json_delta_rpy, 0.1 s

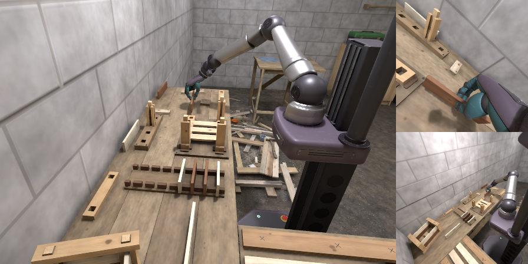R 518 -435 77, 0 0 -100, 100 6 0, 6, tips 15 37 124, 24 57 125, 6 57 125, -10 41 58, -21 40 53. Base. Camera 393 834 606, 6 -86 -51, -100 -9 3

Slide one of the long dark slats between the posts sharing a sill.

{"arm": {"position": {"x": -11.7, "y": 20.5, "z": 13.0}, "grip": 0.00}}
